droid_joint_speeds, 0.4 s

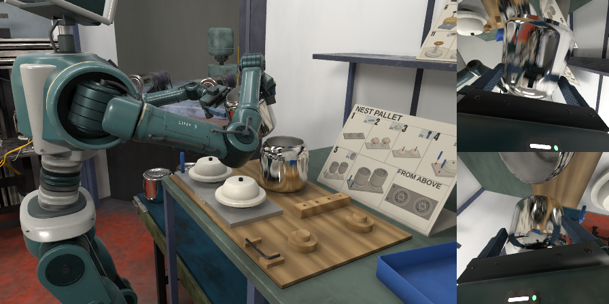R joints 68 17 -46 89 -121 82 133, 589 -5 261, 45 50 -74, -84 -4 -54, 110. L joints 51 47 -44 89 -51 46 91, 571 133 252, 35 -93 -15, 87 26 42, 110. Torso joints 458. Base. Camera -56 -995 497, 45 84 -31, 88 -47 0

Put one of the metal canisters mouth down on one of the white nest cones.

[-0.66, 0.38, 0.33, 0.61, 0.27, -0.98, -0.87, 0.00, -0.39, 0.05, 0.36, 0.44, -0.01, -0.24, -0.85, 0.00, 0.000, 0.000, 0.000, 0.000]
